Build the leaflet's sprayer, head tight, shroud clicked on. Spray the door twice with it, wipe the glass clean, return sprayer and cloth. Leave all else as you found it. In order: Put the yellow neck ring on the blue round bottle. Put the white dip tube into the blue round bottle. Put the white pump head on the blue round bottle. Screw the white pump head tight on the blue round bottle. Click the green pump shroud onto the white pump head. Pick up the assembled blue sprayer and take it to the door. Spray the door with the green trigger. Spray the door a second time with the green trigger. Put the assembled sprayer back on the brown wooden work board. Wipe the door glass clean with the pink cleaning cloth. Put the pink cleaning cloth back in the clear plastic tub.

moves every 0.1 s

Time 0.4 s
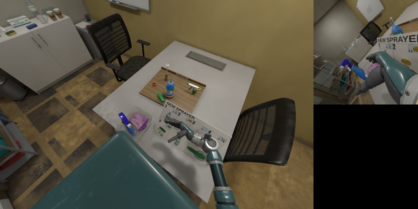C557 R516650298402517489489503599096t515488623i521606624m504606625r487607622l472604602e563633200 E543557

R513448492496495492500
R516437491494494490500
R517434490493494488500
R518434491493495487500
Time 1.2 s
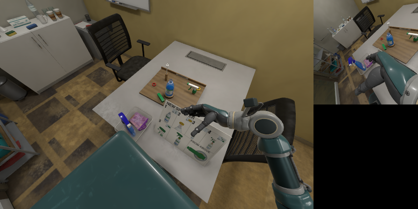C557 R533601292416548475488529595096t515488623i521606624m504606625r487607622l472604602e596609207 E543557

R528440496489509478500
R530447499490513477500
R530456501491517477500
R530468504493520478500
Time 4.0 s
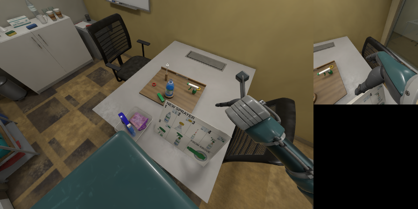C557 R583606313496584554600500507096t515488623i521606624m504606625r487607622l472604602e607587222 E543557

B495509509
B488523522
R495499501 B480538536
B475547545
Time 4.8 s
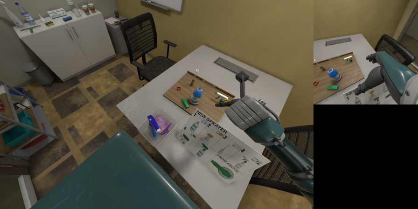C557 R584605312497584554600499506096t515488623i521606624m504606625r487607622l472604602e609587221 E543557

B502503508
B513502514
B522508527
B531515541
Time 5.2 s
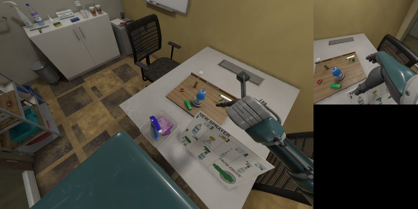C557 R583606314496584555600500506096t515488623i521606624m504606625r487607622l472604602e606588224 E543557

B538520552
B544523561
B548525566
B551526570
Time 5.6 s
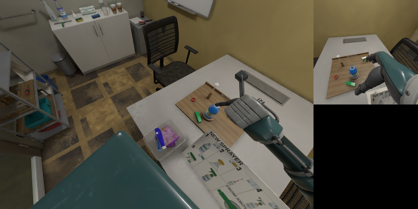C557 R583606314497584554600500506096t515488623i521606624m504606625r487607622l472604602e608587228 E543557

B552527571
B550526570
B547525565
B543522559
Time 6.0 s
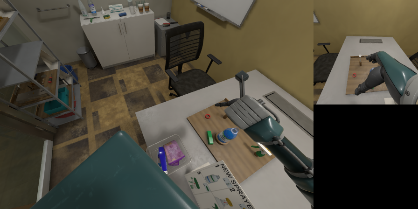C557 R582606313496584554600500506096t515488623i521606624m504606625r487607622l472604602e606587222 E543557

B537519551
B529514541
B520510529
B511505515
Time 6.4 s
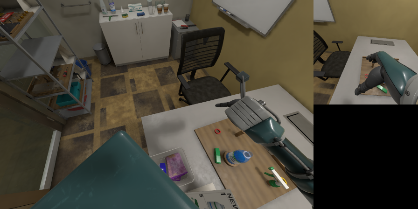C557 R583606312497584554600500506096t515488623i521606624m504606625r487607622l472604602e607587220 E543557

hold
hold
hold
hold
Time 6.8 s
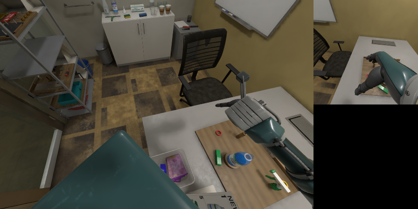C557 R583605313497584555600500506096t515488623i521606624m504606625r487607622l472604602e607587222 E543557

hold
hold
R498499500
hold
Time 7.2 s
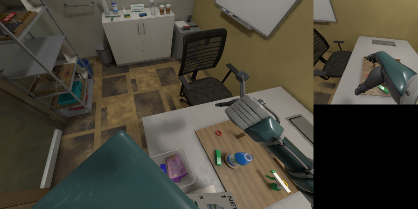C557 R583606313497584554600500506096t515488623i521606624m504606625r487607622l472604602e607587222 E543557

hold
hold
E498500
E486498
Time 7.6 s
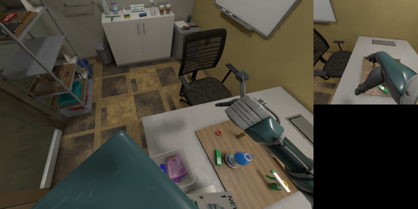C557 R583606313496584554600500507096t515488623i521606624m504606625r487607622l472604602e607587223 E542557

E461495
E429491
E396487
E368483
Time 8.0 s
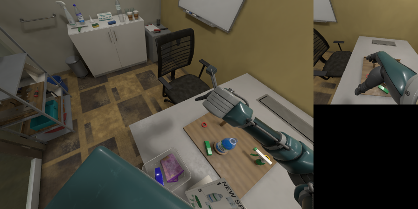C555 R555606333481584551594500535096t515488623i521606624m504606625r487607622l472604602e604588252 E526555

E347481
E336479
E336479
E345480
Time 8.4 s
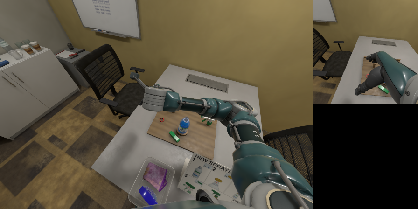C550 R480608343454584529553500585096t515488623i521606624m504606625r487607622l472604602e568590310 E488550

E365483
E393487
E427491
hold
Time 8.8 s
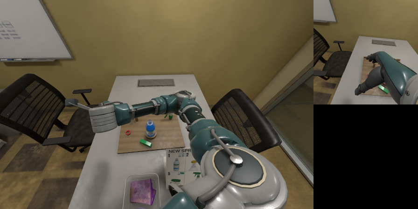C547 R432610323446584507512500599096t515488623i521606624m504606625r487607622l472604602e526591330 E463547

hold
hold
hold
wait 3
R500501498
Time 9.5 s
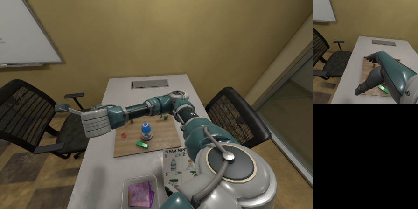C547 R428610320446584504508500600096t515488623i521606624m504606625r487607622l472604602e522591331 E461547

R500506498e501506500
R500513498e501514500
R500521499e501521500
R500526499e502524500
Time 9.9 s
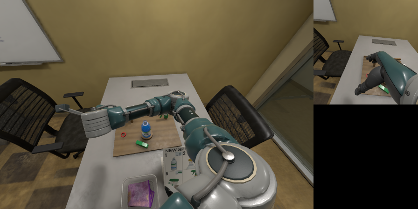C547 R428610320446584504508500600096t515488623i521606624m504606625r487607622l472604602e522593331 E461547

R500529498e503526499
R500524498e502524499
R500521498e501522500
R499521498e501522500
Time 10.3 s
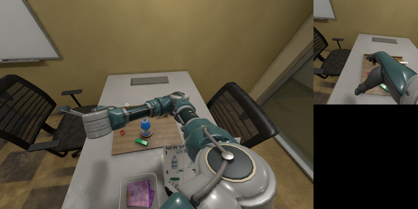C547 R428611320446584504508500600096t515488623i521606624m504606625r487607622l472604602e522593331 E461547

R499521498e501521500
R500520498e501520500
R500519499e501520501
R500521499e501522501
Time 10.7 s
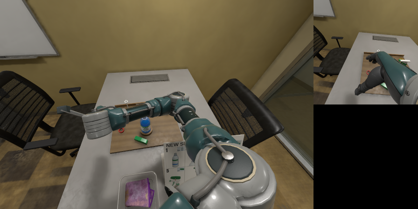C547 R428612320446584504508500600096t515488623i521606624m504606625r487607622l472604602e522593331 E461547

R500522499e501523500
R500522498e501523500
R500518498e500520501
R500511498e499514502
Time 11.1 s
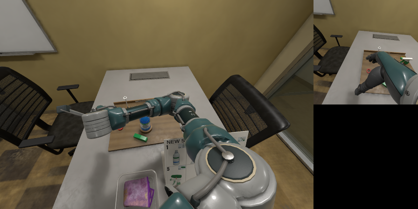C547 R428611320446584504508500600096t515488623i521606624m504606625r487607622l472604602e522592331 E461547

hold
hold
hold
hold
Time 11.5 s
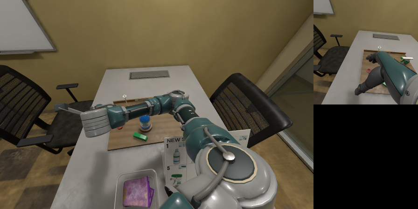C547 R428609320446584504508500600096t515488623i521606624m504606625r487607622l472604602e522591331 E461547

hold
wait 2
Ri501500500m501500500r500484501l500495502
Ri502500500r500456492l502471507
Rm502500500r502437465l506442492
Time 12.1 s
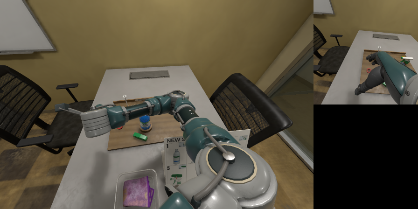C547 R428609320446584504508500600096t515488623i522605624m505606625r487589622l472596606e522591331 E461547

Ri502500500r503451448l507441464
Rr502477456l505465455
Rl501492466
Rr500500495l500501486
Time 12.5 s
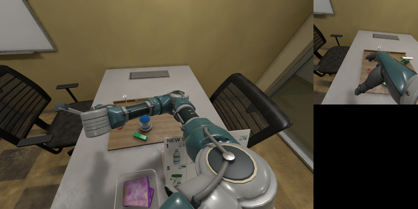C547 R428609320446584504508500600096t515488623i524605624m506606625r490540570l478539566e522591331 E461547

R500500499t500501500i500496501m500498500r500500496l501500494
R503501507t500507501i500490501m500493500
R508502519500499498500t500511501i500486501m500488500
R516504536500498497500t500514501i500488500m500488500
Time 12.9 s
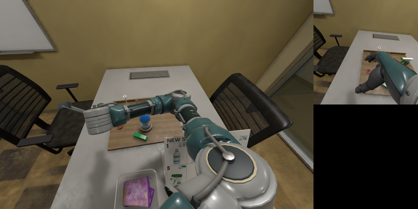C547 R430610324446584504508500600088t515494624i524595626m506600625r490540567l479539560e525590332 E461547

R522506549500498496500t500513500i500489500m500488500
R526508556500498495500t500512500i500491500m500488500e547484503
R528508557501497495500t500506500i500495500m500494500e544482501
R529509556501497495500t500505500i500497500m500495500e541485498
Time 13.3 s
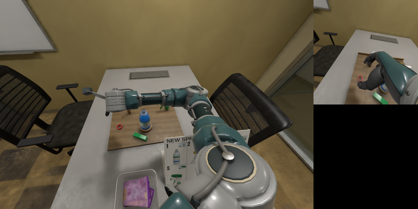C547 R439613345452588502504500600061t515508624i524584626m506586625r490540566l479539560e542585333 E461547

R531510554501497495500t500503500i500499500m500499500e537488496
R533511553501498495500t500508500i500497500m500497500r500501498l500500499e534488495
R534512553501498495500t500499500i500500499m501500500r500501500l499500500e529488495
R536513551501497495500t500499500i500499500m500498500l500500501
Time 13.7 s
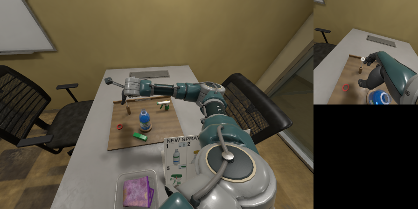C547 R451618365458591501501499600054t515513624i524582626m506584625r490540566l479539559e555580331 E461547

R538514549501497494500t500498500i500501500m500499500l500500501
R541516547501497494500
R542517545500497494500
R544519542500497495500
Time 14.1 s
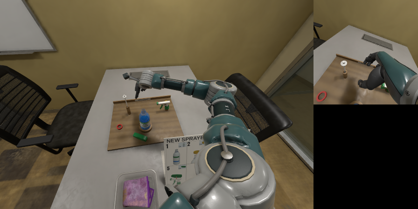C547 R469625387466594499495499600056t515511624i524582625m506583625r490541566l478539560e563578329 E461547

R546520539501497494500
R549521536501498494500e511496496
R549522532501497494500e510495496
R551523529501497494500
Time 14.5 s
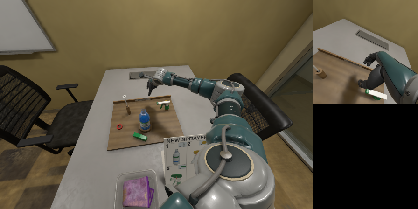C547 R488634403474597498491500600056t515511624i524582625m506583625r490541566l478539560e568576327 E461547

R552524526501497494500
R554525524501498494500
R554526521501497494500
R551525517501497494500
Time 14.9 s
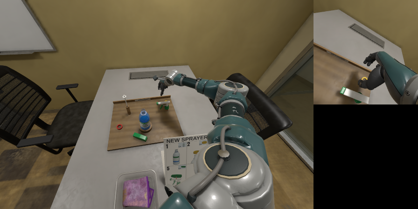C547 R510645413482598497486500599056t515511624i524582625m506583625r490541566l478539560e571576325 E461547

R546522513501498495500
R533516508501499496500
R519509504
R507503500
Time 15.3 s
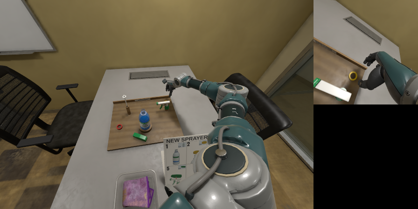C547 R524652418487599498484500599056t515511624i524582625m506583625r490541566l478539560e571578324 E461547

hold
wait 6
R499498498
hold
hold
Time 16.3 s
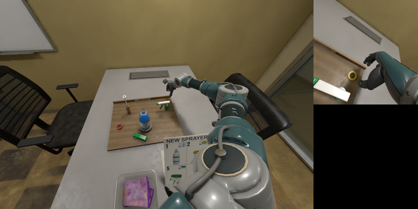C547 R525652418488599498484500599056t515511624i524582625m506583625r490541566l478539560e571578324 E461547

hold
R499505498500499500500
R499512498
R497522498
R496529497
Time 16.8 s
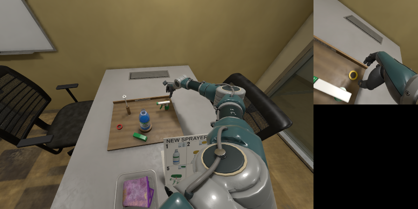C547 R525655418488599498483500599056t515511624i524582625m506583625r490541566l478539560e569580325 E461547

R496533497e483515504
R496533497501500499500
R496531498
R496530497
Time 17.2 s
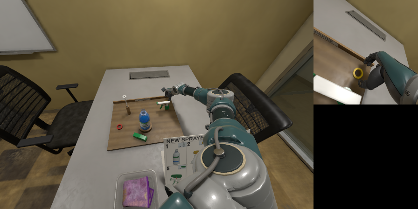C547 R523670418488599498483500599056t515511624i524582625m506583625r490541566l478539560e563587326 E461547

R497525497
R497519497
R498511498
R498505498
